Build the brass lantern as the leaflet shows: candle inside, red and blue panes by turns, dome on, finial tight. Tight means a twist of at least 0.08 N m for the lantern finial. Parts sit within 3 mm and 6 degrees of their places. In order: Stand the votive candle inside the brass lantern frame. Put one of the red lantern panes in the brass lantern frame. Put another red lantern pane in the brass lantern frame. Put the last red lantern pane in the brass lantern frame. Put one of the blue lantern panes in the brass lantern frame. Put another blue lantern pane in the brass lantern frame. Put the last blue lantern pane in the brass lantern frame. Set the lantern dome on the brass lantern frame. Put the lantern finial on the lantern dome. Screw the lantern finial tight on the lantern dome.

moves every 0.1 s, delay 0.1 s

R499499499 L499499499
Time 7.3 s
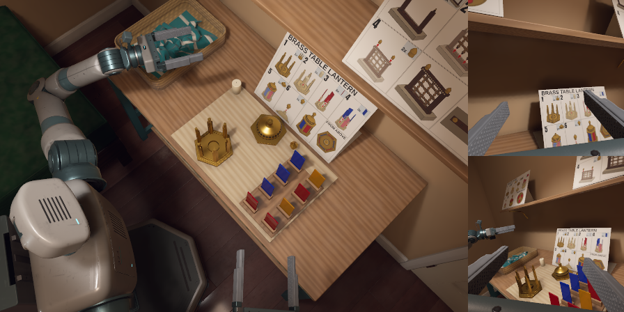C569 R522742281504507600593536494128e501819203 L472749446594507532533477408128e338791421

B501496505
B505486516
B510472532
B515459547
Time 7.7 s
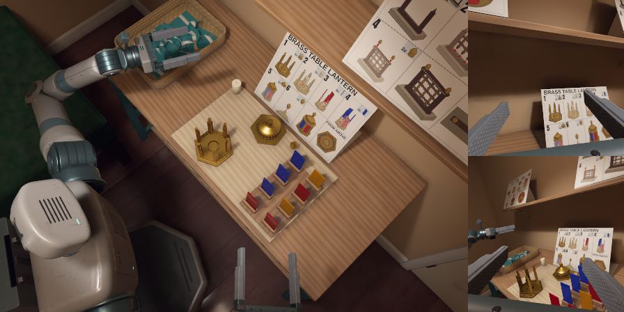C569 R525742283500508600593536497128e508819203 L468749446593507536537476410128e335791415

B519449559
B523443566
B524441568
B522444566
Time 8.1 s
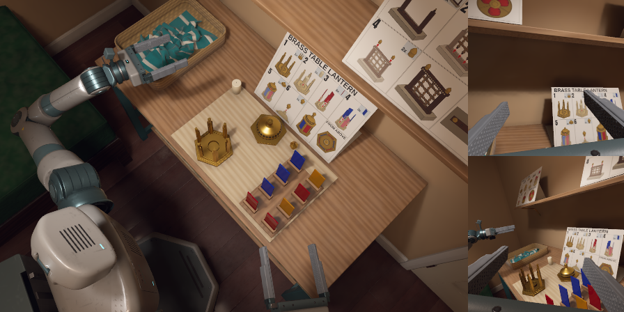C569 R540742287482507598592536514128e536819207 L454749437585507552552477418128e329791384

B519450559
B515459548
B511472533
B505486517
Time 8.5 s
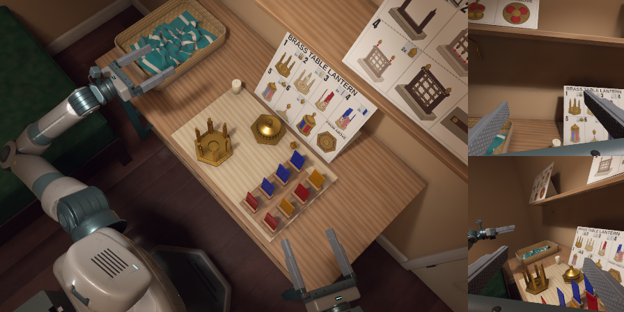C569 R551742293468507594589536528128e557819214 L444748429576507564564477426128e327791360

hold
hold
hold
hold
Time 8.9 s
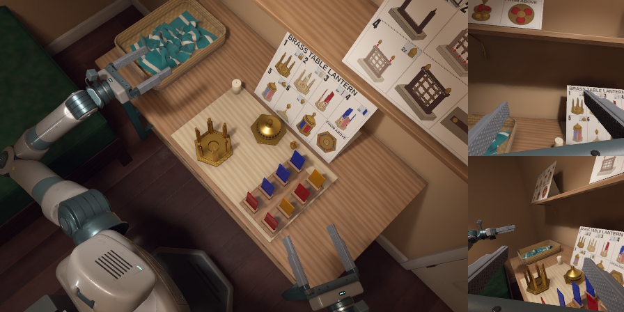C569 R549742295468507594589536528128e559819215 L442749430576507564564477427128e326791358

hold
hold
L499498500
L500497501500499498500
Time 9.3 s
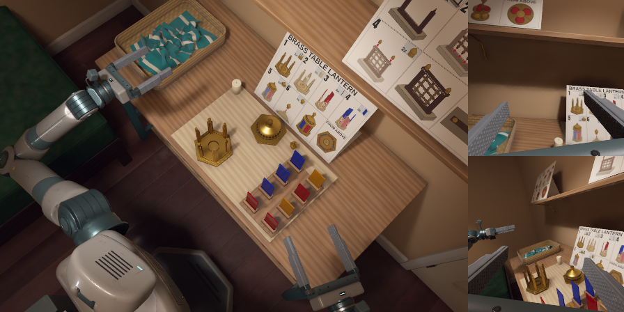C569 R550742294468507594589536528128e559819214 L443749430576507564564477427128e327791358

L502495504501499497500
L504493506501499495500e505502505
L505490509501499494500e505500507
L507489511501498492500e507501509
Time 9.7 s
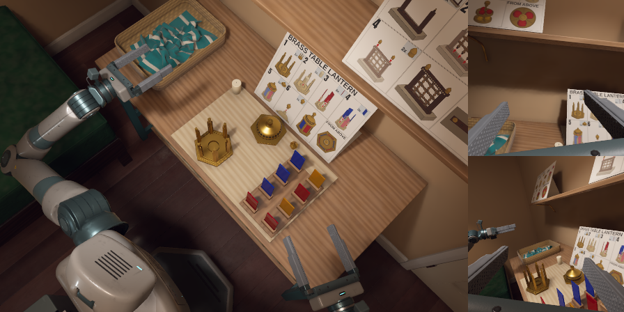C569 R550742294468507594589536528128e559819214 L445747433576502565563474427128e328791360

L508486513502498491500e510503511
L511485513502499490500e512503513
L513483514503499489500e513502515
L515482513503500488500e514503516
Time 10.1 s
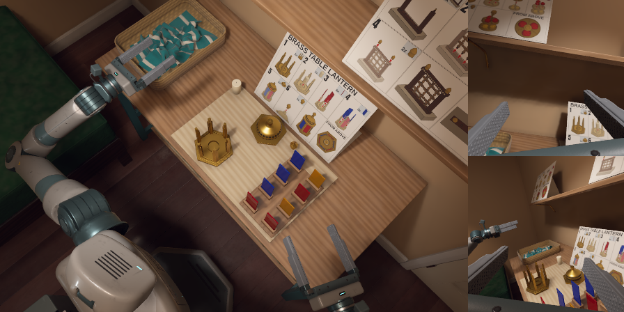C569 R550742294468507594589536528128e558819214 L448743437574493566562469428128e332792364

L518481511504501487500e516503517
L520480510505502487500e517503517
L523480507506504488500e518501518
L527480504506505489500e519500520
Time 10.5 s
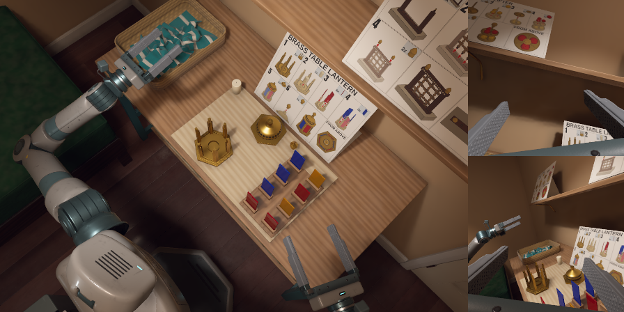C569 R550742294468507594589536528128e559819214 L455736442574479564555464425128e337793370

L530482500507507490500e520499520
L534484496507509491500e520498521
L537488492507511492500e520496520
L540492487507513495500e520494521
